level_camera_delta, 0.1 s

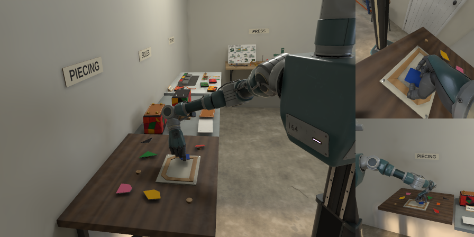R 7 595 1012, 18 98 1, 7 0 -100, 27, tips 16 18 107, 16 76 108, 7 44 67, -10 41 59, -22 41 54. Base. Camera 1446, -2 36 93, 100 4 0

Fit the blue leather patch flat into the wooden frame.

R512507504499519499485t500504499i500497499m500500500r500500500l500500500
